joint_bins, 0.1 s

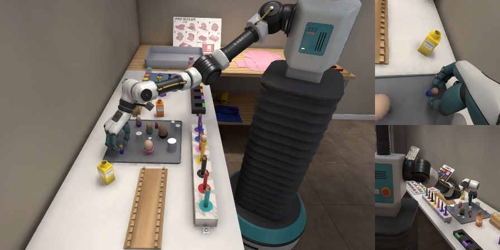R joints 42 33 46 34 -55 -16, 580 -545 44, 0 0 -100, 99 -15 0, 27, tips 15 27 124, 23 69 125, 6 69 125, -10 40 66, -21 39 59. Torso joints 375. Base. Camera 1061 -7 620, -73 -38 -57, -48 88 3

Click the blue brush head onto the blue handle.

130 127 123 128 131 126 78 128 124 129 128 129 129 128 129 129 128 128 129 128 128 129 128 128 128 128
